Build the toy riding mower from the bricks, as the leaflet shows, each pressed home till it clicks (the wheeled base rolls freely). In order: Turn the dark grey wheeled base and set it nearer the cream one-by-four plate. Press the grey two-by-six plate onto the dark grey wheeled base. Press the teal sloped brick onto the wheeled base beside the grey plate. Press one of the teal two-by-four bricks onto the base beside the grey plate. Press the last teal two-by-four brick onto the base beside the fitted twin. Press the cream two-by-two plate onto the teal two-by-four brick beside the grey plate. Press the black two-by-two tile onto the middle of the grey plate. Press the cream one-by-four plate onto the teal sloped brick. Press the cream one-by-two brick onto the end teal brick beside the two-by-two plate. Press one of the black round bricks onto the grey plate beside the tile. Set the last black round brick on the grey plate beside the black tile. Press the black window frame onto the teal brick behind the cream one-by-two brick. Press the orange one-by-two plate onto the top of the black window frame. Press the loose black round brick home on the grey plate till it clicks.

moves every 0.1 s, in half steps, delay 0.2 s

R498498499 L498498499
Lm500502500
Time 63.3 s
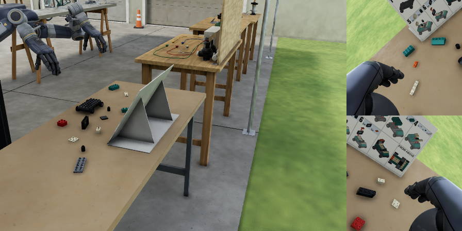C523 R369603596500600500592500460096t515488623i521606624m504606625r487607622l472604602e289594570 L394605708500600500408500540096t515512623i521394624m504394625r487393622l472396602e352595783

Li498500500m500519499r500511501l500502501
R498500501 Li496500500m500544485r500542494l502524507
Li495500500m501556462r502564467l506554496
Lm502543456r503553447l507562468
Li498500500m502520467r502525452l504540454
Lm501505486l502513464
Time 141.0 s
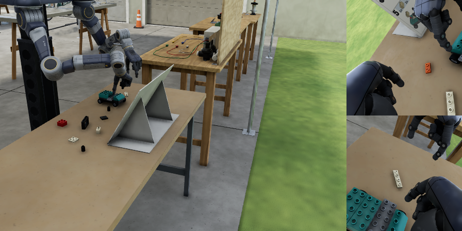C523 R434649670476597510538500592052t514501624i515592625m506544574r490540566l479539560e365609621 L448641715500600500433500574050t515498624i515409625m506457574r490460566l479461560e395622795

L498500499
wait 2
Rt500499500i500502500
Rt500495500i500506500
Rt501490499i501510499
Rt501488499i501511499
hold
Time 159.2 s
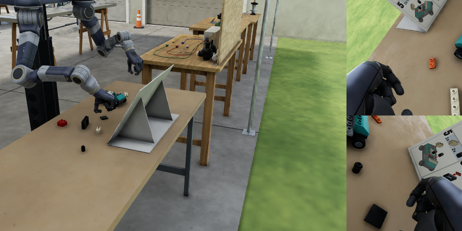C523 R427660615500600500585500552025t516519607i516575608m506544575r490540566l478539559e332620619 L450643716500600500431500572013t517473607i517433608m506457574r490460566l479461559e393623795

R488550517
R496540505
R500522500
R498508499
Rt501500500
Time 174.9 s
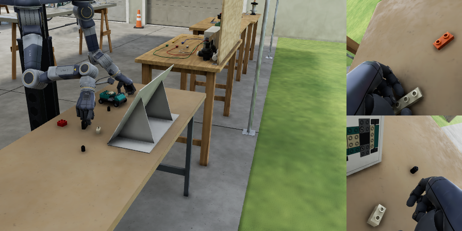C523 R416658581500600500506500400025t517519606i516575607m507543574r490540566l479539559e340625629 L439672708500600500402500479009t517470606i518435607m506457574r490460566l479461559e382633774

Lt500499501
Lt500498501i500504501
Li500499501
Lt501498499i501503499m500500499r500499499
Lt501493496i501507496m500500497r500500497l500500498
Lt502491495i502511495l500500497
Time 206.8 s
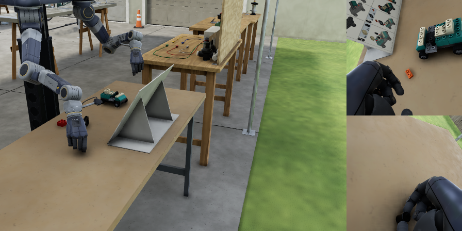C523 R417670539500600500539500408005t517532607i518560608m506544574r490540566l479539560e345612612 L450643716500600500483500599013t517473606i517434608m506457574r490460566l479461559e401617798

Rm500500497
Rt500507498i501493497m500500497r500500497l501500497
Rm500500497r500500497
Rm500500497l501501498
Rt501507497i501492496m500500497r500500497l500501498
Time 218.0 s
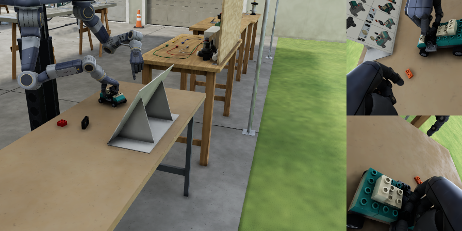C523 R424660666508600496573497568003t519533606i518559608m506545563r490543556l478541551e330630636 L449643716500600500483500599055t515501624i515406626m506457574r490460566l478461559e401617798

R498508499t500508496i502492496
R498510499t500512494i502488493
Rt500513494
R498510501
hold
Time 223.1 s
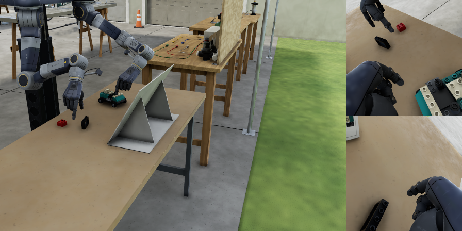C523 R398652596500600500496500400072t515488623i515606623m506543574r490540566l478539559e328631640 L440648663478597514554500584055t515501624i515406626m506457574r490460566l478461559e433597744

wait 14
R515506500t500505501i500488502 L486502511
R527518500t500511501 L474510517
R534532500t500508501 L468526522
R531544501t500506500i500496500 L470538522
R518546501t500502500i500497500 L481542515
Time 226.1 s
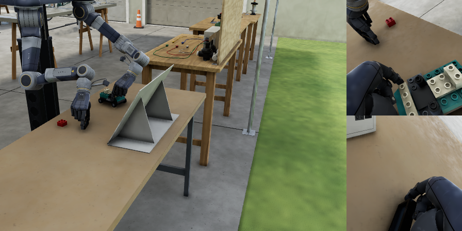C523 R406665596500600500496500400053t515501624i515593626m506544574r490540566l479539560e331631639 L434659667478597514554500584054t515501624i515406626m506457574r490460566l478461559e429604749

Rt500505500i500496500 Lt500495500i500503500
Rt500505500i500496500 Lt500495500i500503500
Rt500505500i500496500 Lt500495500
Rt500504500i500496500 Lt500495500i500503500
Rt500501500i500499500 Lt500496500i500503500
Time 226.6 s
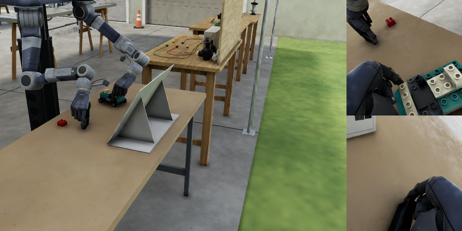C523 R406665596500600500496500400041t515509624i515586626m506544574r490540566l479539560e331631639 L434659667479597514554500584044t515493624i515411626m506457574r490460566l478461559e430604749

Rt500508500i501491500m500500499r500500498l500500499 Lt500501500
Rt500517499i501483499m500500497r500500497l500500497 Li500503500
Rt501522498i502478498l501500497
Rt501522497m500500497r500500497 Lt500497500i500501500
Rt502523497i502478497m500500497r500500497l501501498 Lt501488500i501509500m500500498r500499498l500500498
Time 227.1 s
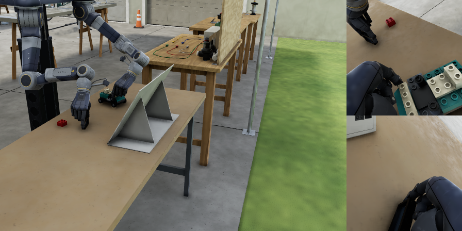C523 R406665596500600500496499400038t515511625i515584626m506544572r490540564l479539558e331631639 L434659667479597514554500584042t515492624i515414626m506457574r490460566l478461559e429604749

Rm500500497l500500498 Lt501480498i501517498m500500497r500500497l501500497
Rm500500497r500500497l500500498 Lt501478498i501520498m500500497
Rm500500497r500500497l500500498 Lt501478497i501522497m500500497r500500497l501499497
Lt501477496m500500497r500500497
Rm500500497r500501497l500501498 Li502522497m500500497l500500498
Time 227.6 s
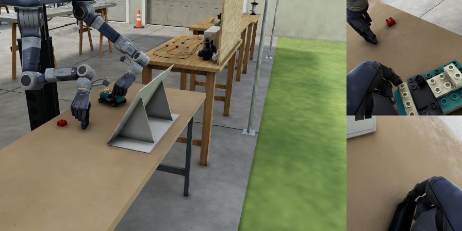C523 R406665596500600500496500400037t515511625i516584626m506544568r490540560l479540555e331631639 L434659667479597514554500584038t515489625i515416626m506456571r490460563l479461557e429604749

Lm500500497r500500497l500500498
hold
Rm500501498r500501499l500501498 Lt502478497m500500497r500500497l500499498
R499498502
Lm500500497r499499498l500499498
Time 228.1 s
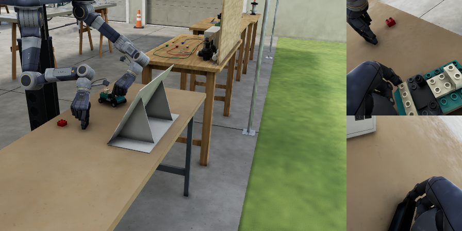C523 R406665596500600500496500400037t515511625i516584626m506544565r490541557l478541552e331631639 L434659667479597514554500584037t515488624i515416626m506456567r491460559l479460553e430604749

Rr499501499
hold
Lm500499499r500499499l500499499
hold
R499486504500498500500
R498462508500490500500 Lr500498499
R501440523500474500500e492498493
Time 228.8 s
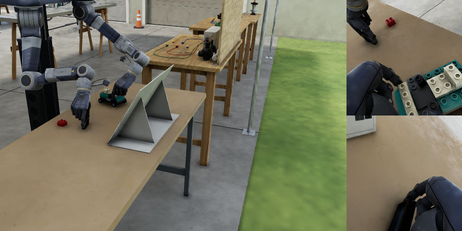C523 R406665596500600500496499400038t515511625i516584626m506545563r490542556l478541551e331631639 L434659667479597514554500584038t515489624i515416626m506456563r490459556l478458551e429604749

R502430549500456500500e482502505
R503436568500442500500e476508524
R504454576500436500500e475512541
R506468577500434500500e477512549
R506476577500434500500e479510554
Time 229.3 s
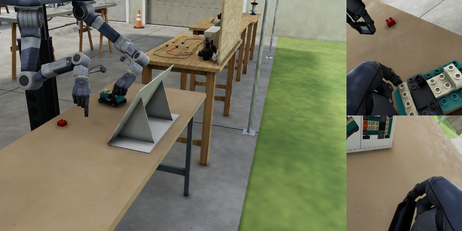C523 R406651605500600500526500404038t515511625i516584626m506545563r490542556l478541551e328632641 L434659667478597514554500584038t515489624i515416626m506455563r490457556l478458551e429604749

R505482573500434500500
R504486570500434500500
R504488570500432500500
R505488568500432500500
R503492566500434500500
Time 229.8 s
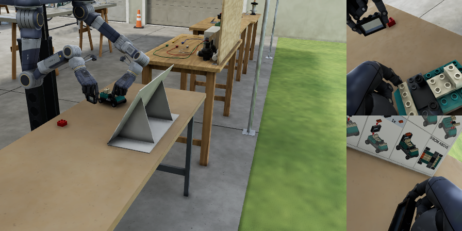C523 R408645625500600500578499437038t515511625i516584626m506545563r490542556l478541551e323635658 L434659667478597514554500584038t515489624i515416626m506455563r490457556l478458551e429604749

R503494566500434500500
R503492568500434500500
R503492568500434500500e485496418
R502494570500434500500t503523496i501478497r500501500e490490401
R501494571500434500500
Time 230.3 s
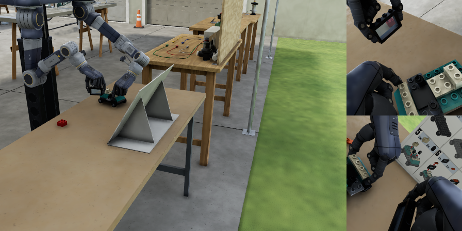C523 R410642643501600499600499494038t515511625i516584626m506545563r490542556l478541551e324635663 L434659667478597514554500584038t515489624i515416626m506455563r490457556l478458551e429604749

R504492576502434501500
R505490581502434501500
R508492586500436500500
R507498594500438500500t500522497
R506510583502448501500
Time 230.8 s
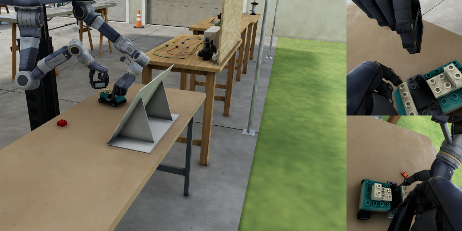C523 R411640664501600500584500554038t517511624i515584625m506545563r490543556l478542551e327631638 L434659667479597514554500584038t515489624i515416626m506455563r490457556l478458551e429604749

R502530555502464499500
R500532527501480498500
R499516510
hold
hold
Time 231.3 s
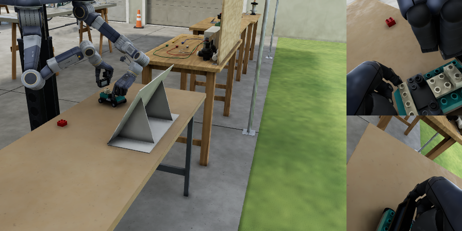C523 R412644681501600500555500583038t517511624i515584625m506545563r490543556l478542551e337627631 L434659667478597514554500584038t515489624i515416625m506455563r490457556l478458551e429604749

R498508499500498500500
R496516499500496500500
R496518499e497498497
R498514499t499522497e497498495
R500508500
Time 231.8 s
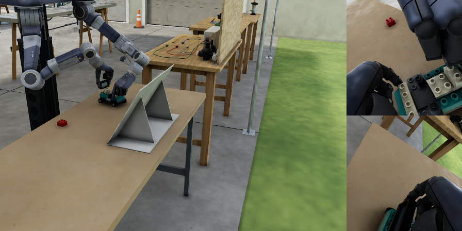C523 R412647681501600500553499585038t517511624i515584625m506545563r490543556l478542551e336628632 L434659667478597514554500584038t515489624i515416625m506455563r490457556l478458551e429604749

R500504500
R500506500
R500510500
R498512501
R498510501
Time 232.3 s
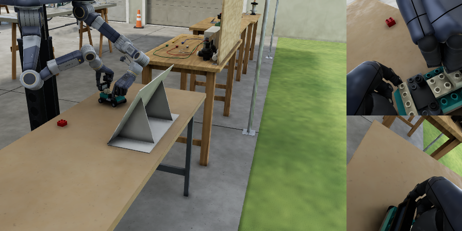C523 R413649681501600500553499585038t515511624i515584625m506545563r490543556l478542551e335628632 L434659667479597514554500584038t515489624i515416625m506455563r490457556l478458551e429604749

R500510500
R500510500
hold
hold
hold
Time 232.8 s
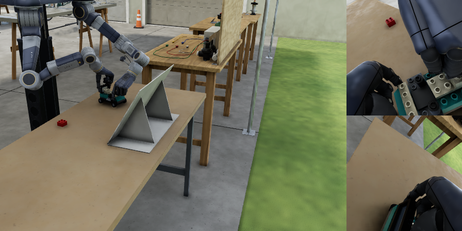C523 R413652681501600500553499585038t515511624i515584625m506545563r490543556l478542551e333628633 L434659667479597514554500584038t515489624i515416625m506455563r490457556l478458551e430604749

hold
R498508501t501527495i503474496
R498510501t502541489i505461490
R500510500t503543488i505459489
R500514500t503545487i505457487
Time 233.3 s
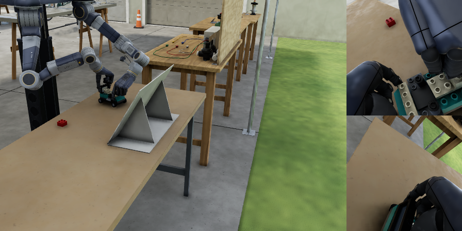C523 R413652681501600500553499585038t515511624i515584625m506545563r490543556l478542551e333628633 L434659667479597514554500584038t515489624i515416625m506455563r490457556l478458551e430604749

R499516502
R498518501
R497522503
R498526501
R498526501
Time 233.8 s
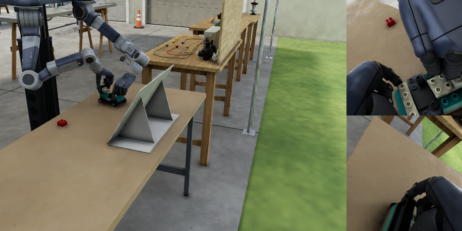C523 R413653681501600500554499584037t517512624i520583626m506545563r490543556l478541551e333629634 L434658668479597514554500584038t516489624i515417625m506455563r490457556l478458551e430604749

hold
hold
R498512501499498502500
R498502499500500500500
R498500501
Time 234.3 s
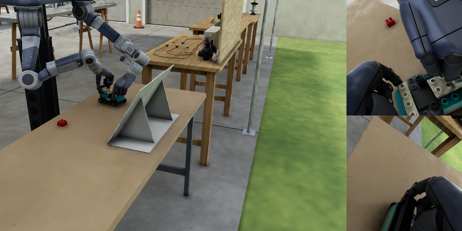C523 R413653681502600501554499584037t517512624i520583625m506545563r490543556l478542551e332629635 L434658668479597514554500584038t516489624i515417625m506455563r490457556l478458551e430604749

hold
R495502503500498500500
Lt499476497
hold
L498500499
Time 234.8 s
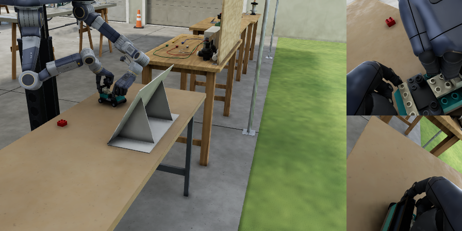C523 R413653680502600501555498583037t516512625i521583625m506545563r490543556l478541551e332629635 L434659668479597514554500584038t516489624i515417625m506455563r490457556l478458551e430604749

hold
Rt502533493i498468493 Lt499483498i501515499
Rt501510499i499491499 L496498499t500495500i501504500
R495504503500496500500t500499500i501501500 L496496501t500501500i500499500
R495502503t500498500i501502500 L498496501t501503500i500498500
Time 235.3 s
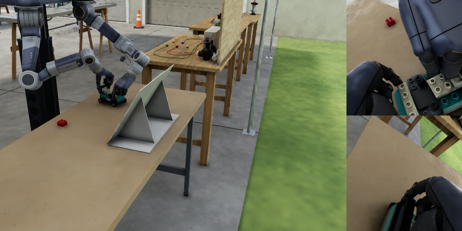C523 R413653681502600501555498583037t516511625i519583625m506545563r490543556l478542551e332629635 L434659667479597514554500584039t515490624i515416625m506455563r490457556l478458551e429604749

R497494503t500497500i502503500 L499490502t501503500i500497500
R498472501t500496500i501503501m500500501 L499472502t500504500i500496500m500500501e510486503
R498448501t499490499i498509500m500499505r500500503l500499501 L502452509500498500500t500509500i500491500m500501505r500501502l500501501e514484517
R499440502t499493500i496506500m500498507r500499504l500498505 L510444536497486495500t499508500i500493500m500502507r500502506l501502505e509498555
R499448502t498497500i495501500m500499507r500498507l500499504 L519448568497472491500t499505500m500501507r500502505l500502504e495516594
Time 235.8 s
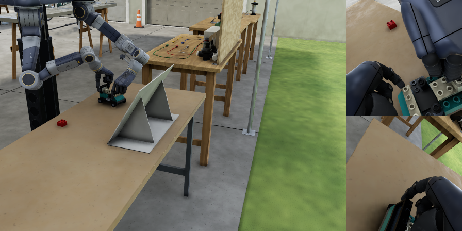C523 R412649681502600501554498584044t517507625i521588626m506545564r490543556l478541551e333629634 L434654667479597514554500584046t516494625i515412626m506455564r490457556l478458551e430603750

R499470504m500500506l501499506 L528466594493460488500m500500506r500502507l501502506e472530621
R497490503t499502500r500500503 L530484607494452486500m500499504e449540627
R498498501i499499500m500500503r500500502l501499504 L532488610494448484500r500500504l501500504e431542619
R498500499r500500502l500500502 L530490607497448482500r500500502l500500502e419538601
Rm500500501r500499502 L531490603499450483500m500500501e417532582
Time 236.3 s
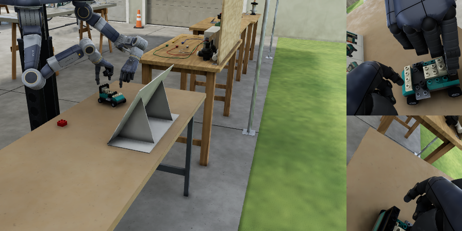C523 R412640681502600501554498584050t515502624i516591626m506543573r490541563l479539558e338626629 L441645689486599503523500597055t515501625i515406626m506457573r490460564l479461558e425609776

L529490597500458485500r500500501l500500501e423524562
Rr500499501 L524494578501470490500
L516496557504482493500
L508498530
hold
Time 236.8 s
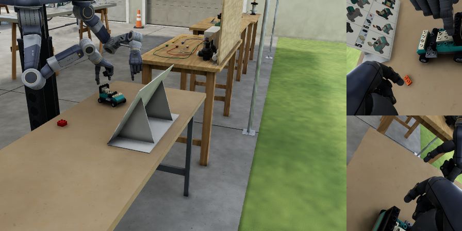C523 R412640681502600501554498584049t515503624i515591626m506543574r490540566l478539559e338626629 L449643714499600499485501599055t515501625i515406626m506456574r490460566l479461560e403617796

L500500500500500500500
hold
hold
hold
hold
R498500499 L496498499
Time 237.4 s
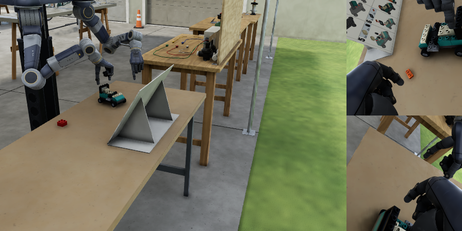C523 R412640681502600501554498584049t515503624i515591626m506543574r490540566l478539559e338626629 L450643716500600500483500599055t515501625i515406626m506456574r490460566l479461560e401617797

R499500498
hold
L498500499
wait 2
Ri500501500
Rt500496501i500505500
Rt500491500i500510499
Rt500487499i500513498
Rt500489498i500510498
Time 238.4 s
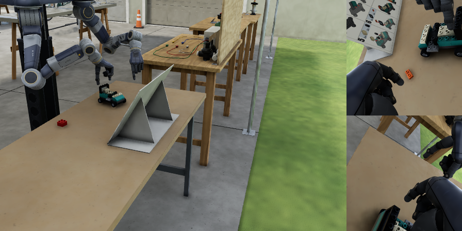C523 R413641681502600501554498584053t515501625i515594626m506543574r490540566l478539559e338626629 L449643716500600500483500599055t515501625i515406626m506456574r490460566l479461560e401617797

hold
hold
hold
R500500500t500503501i500499500
R511502499500502500500t500513502i500491502
R526506497500508500500t500515501i500489502
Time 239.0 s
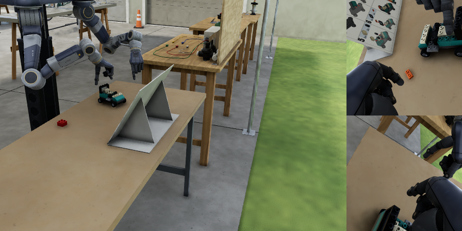C523 R413641681502600501554498584071t515488623i515606624m506543574r490540566l478539559e338626629 L449643716500600500483500599055t515501625i515406626m506456574r490460566l479461560e401617797

R541510496500514500500t500512499i500484496
R552512495500518500500t500508495i500488494
R562514494500526500500t500509490i500488487
R571516492500534500500t501511484i501489486
R576516491498536499500t501509486i501489489
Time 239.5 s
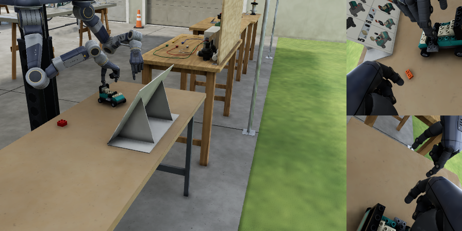C523 R423643680501600501563499577044t515506622i515586621m506543574r490540566l478539559e344624628 L449643716500600500483500599055t515501625i515406626m506456574r490460566l479461560e401617797

R576516491498538499500t501511491i501490494
R573516493500540500500t501510496i501491498
R573518493501540498500t501510499i501495500
R574520491499536498500t500502500i500496500e548482508
R569522492500532500500i500498500
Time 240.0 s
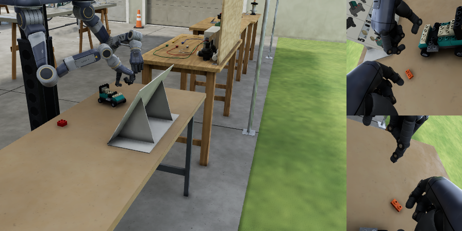C523 R444648678500600500586500551019t517522606i517570608m506543574r490540566l478539559e356621629 L449643716500600500483500599055t515501625i515406626m506456574r490460566l479461560e401617797

R559530493500528500500t500498500
R543536494501520498500t501503500
R522536496499512498500t500501499i500498499
R505530497t500507498i501493497m500500498r500501498l501500499
R498518501t500501499i500498499m500501500r500501500l501500500
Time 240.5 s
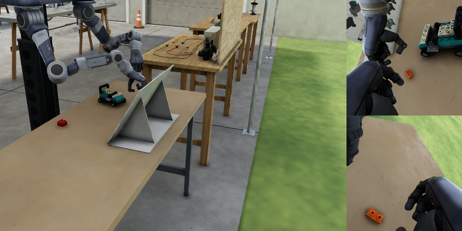C523 R460656676499600500596501528015t517525607i517567608m506543574r490540566l478539559e366617633 L449643716500600500483500599055t515501625i515406626m506456574r490460566l479461560e401617797

Rt501507498i501495498m500500498r500500498l501500499
Rt500499501i499504502m500500501r500500501l500500501
Rt500499501
R498500501
R495508511
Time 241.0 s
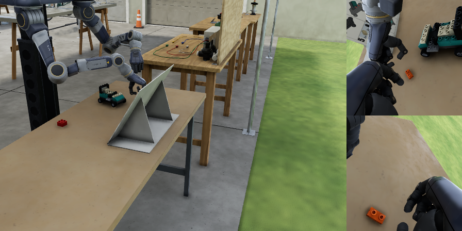C523 R460659676500600499596500527009t517529605i518564607m506543573r490540565l479539559e366618634 L449643716500600500483500599055t515501625i515406626m506456574r490460566l479461560e401617797

R491518524502502501500
R488536532
R488548532
R492550519
R496540505
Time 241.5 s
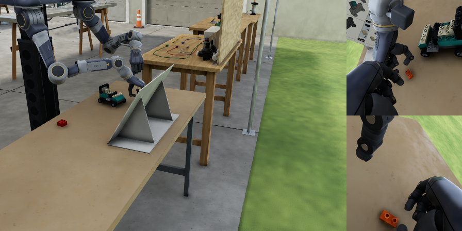C523 R459665682499600500596501526013t517527606i517567608m506543574r490541566l479539560e365620637 L449643716500600500483500599055t515501625i515406626m506456574r490460566l479461560e401617797

R498522499
R498506499
hold
hold
Rt500505500i500496501
hold
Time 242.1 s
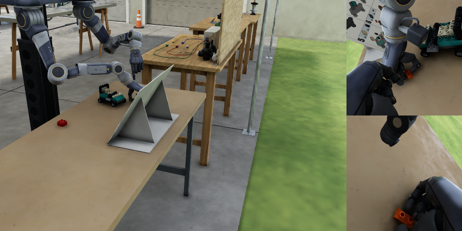C523 R458672683500600500596500526012t517527606i517566607m506543574r490541566l479539560e364622639 L449643716500600500483500599055t515501625i515406626m506456574r490460566l479461560e401617797

hold
Ri500496501
Ri500496501
Rt500501501i500496501
Ri500500501
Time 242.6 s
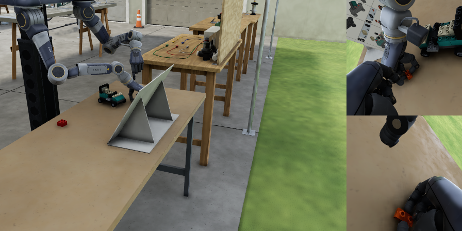C523 R459672684500600500596500526005t517532606i518562607m506543574r490541566l479539560e364622639 L449643716500600500483500599055t515501625i515406626m506456574r490460566l479461560e401617797

Rt501503499i501497499m500500499r500500499l500500499
Rt501507496i501493496m500500497r500500497l500500497
Rt502510494i502490494l501500497
Rt501509495m500500497r500500497
Rt501510495i502489495m500500497r500500497l501501498
Ri502489496m500500497l501500498
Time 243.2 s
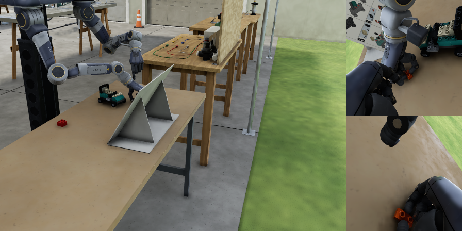C523 R459672684500600500596500526003t518533606i518560607m506543572r490541564l479539557e364622639 L449643716500600500483500599055t515501625i515406626m506456574r490460566l479461560e401617797

Rm500500497r500500497l500500498
Rm500500497r500500497l500500498
hold
Rt501511495m500500497r500501497l500501498
hold
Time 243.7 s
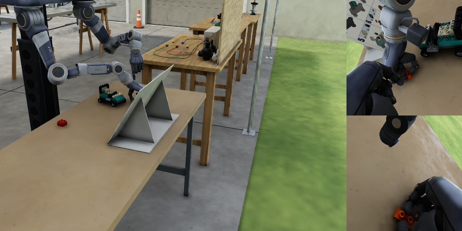C523 R459672683500600500597500526003t518533606i519560607m507543567r490540560l479540554e364622639 L449643716500600500483500599055t515501625i515406626m506456574r490460566l479461560e401617797

hold
R492480500500504500500m500501498r500501499l500501499
R485454500500508500500e498496491
R465430498500520500500
R437422496500534500500r499501499 L497498497500502500500
